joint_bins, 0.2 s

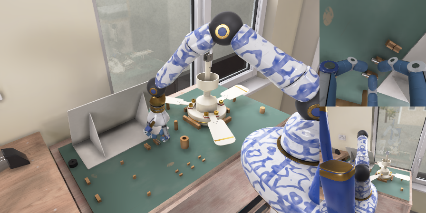R joints -26 49 5 91 -9 39 36, 524 252 75, 6 0 -100, 100 1 6, 22, tips 0 -19 133, 16 9 133, -17 9 133. Torso joints 570. Base. Camera -175 692 733, 72 -47 -52, -58 -81 -8

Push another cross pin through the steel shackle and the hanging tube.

128 135 128 126 129 125 129 39 128 128 128 128 128 128 128 128 128 128 128 128 128
